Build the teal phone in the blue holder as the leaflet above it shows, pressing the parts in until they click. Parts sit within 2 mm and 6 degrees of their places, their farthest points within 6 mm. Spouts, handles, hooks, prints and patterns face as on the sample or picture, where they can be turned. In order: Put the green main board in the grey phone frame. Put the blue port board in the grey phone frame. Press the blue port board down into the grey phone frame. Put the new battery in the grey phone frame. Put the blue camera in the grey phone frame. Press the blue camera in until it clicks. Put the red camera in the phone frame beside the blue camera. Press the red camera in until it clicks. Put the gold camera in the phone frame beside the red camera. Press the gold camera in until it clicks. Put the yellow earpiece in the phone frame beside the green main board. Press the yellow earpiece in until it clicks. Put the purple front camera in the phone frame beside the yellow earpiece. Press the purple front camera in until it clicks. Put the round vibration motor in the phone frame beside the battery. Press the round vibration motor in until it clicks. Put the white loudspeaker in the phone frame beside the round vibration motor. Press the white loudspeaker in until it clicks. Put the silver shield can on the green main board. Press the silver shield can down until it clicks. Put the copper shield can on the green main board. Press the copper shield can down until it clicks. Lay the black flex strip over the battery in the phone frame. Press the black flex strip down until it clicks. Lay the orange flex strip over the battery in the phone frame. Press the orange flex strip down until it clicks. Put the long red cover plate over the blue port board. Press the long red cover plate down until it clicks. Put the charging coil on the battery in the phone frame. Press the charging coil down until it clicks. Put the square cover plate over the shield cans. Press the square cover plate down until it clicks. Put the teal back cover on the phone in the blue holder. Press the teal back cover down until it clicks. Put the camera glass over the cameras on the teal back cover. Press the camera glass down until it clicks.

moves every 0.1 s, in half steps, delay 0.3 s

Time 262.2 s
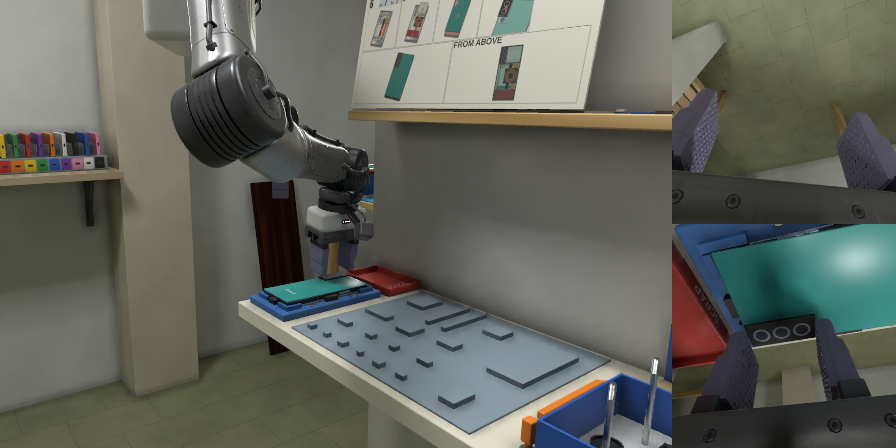C512 R502571481496600505419499441038e473503407 L468554588500600500488500599094e420494652

R500514500
R500518500
R500520500
R498524499
R498530499
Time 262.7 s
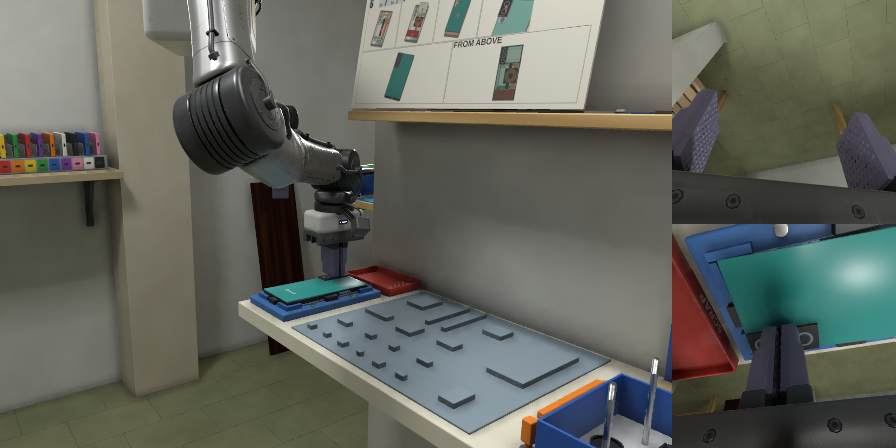C512 R503573481500600499419499441000e473505409 L468554588500600500488500599094e420494652

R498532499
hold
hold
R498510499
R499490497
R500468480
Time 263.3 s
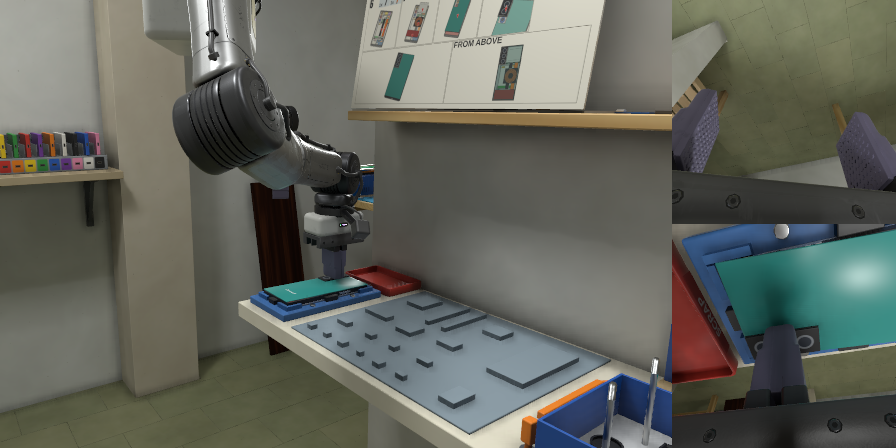C512 R503573481500600500419500441000e473505409 L469554587500600500489500599094e420494652

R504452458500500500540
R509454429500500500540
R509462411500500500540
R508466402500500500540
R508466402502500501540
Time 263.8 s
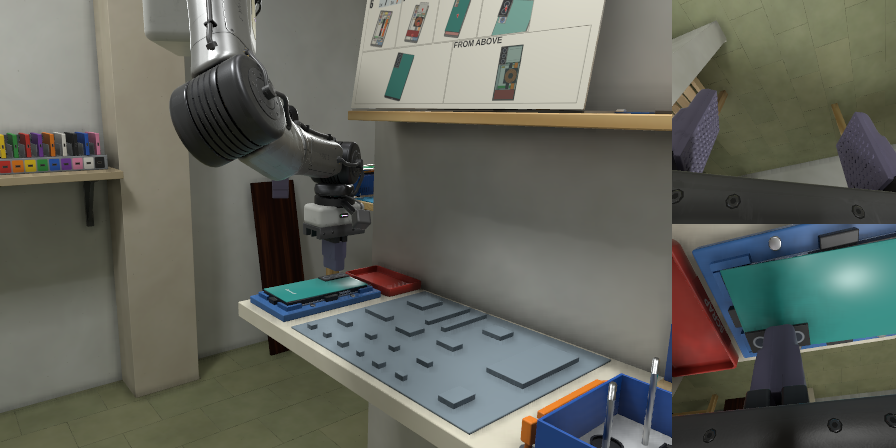C512 R503566475500600500419500442000e474496400 L468554588500600500488500599094e420494653

R509468405500500500540
R509470411500500500540
R507476433500500500540
R504484453500500500540
R502494477500500500540
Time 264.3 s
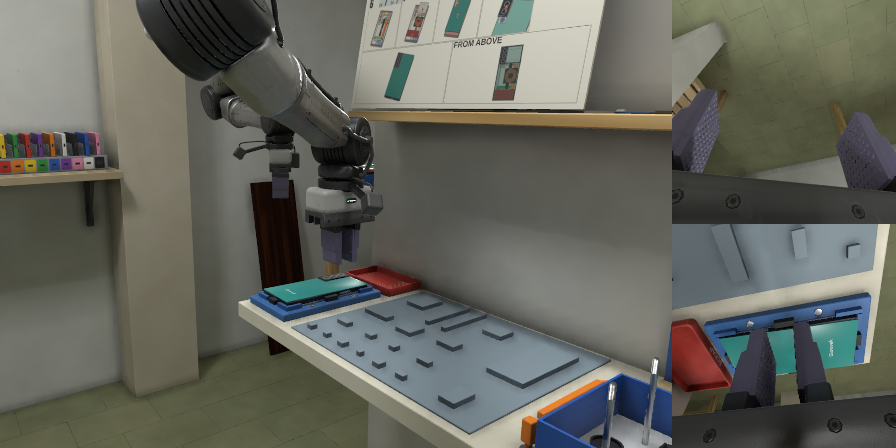C512 R506557448500600500419500442027e472470383 L468554588500600500488500599094e420494653

R501500494500500500540
R500500500500500500535
R499500502
hold
hold
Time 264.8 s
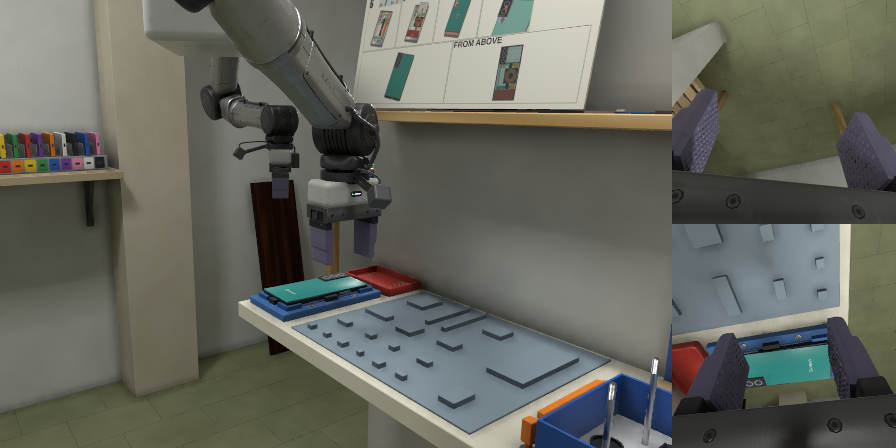C512 R507554440500600500419500441072e472463380 L468554588500600500488500599094e420494652

hold
R502502501
hold
hold
hold
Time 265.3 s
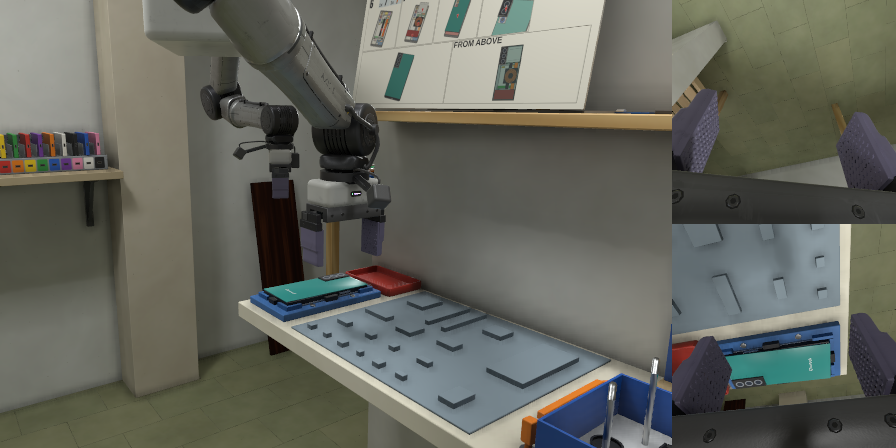C512 R507554440500600500419500442094e472463380 L468554588500600500488500599094e420494652

hold
hold
hold
hold
hold
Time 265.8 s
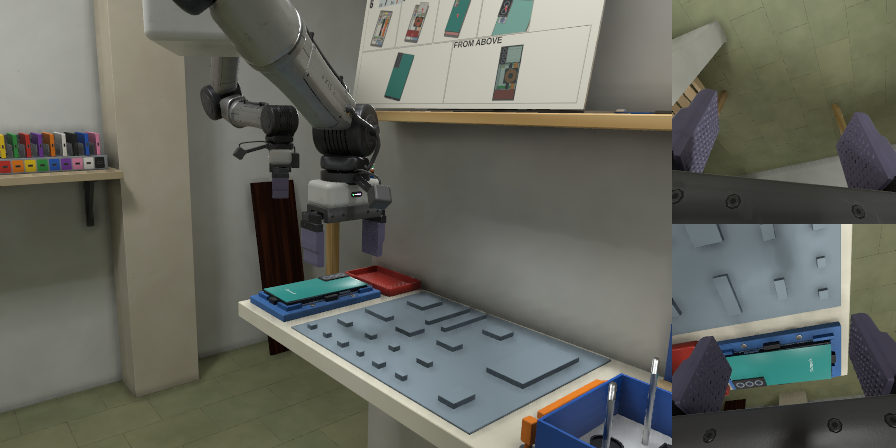C512 R507554440500600500419500442094e472464380 L468554588500600500488500599094e420494652

hold
hold
hold
hold
hold
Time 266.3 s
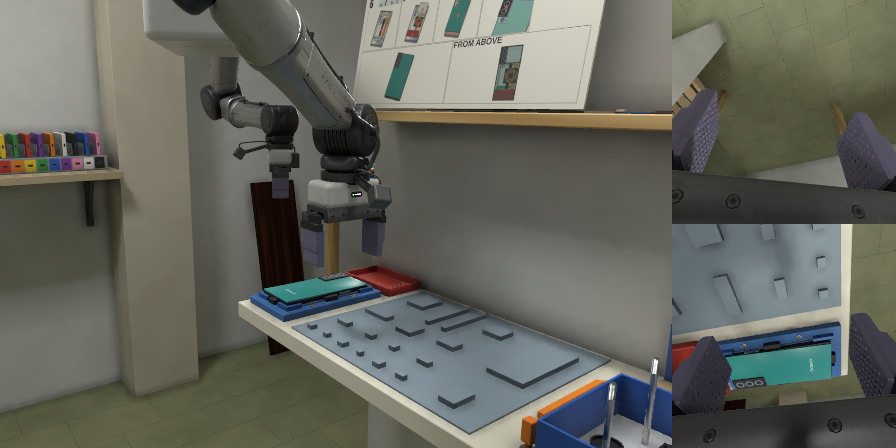C512 R507554440500600500419500442094e472464380 L468554588500600500488500599094e420494652

done
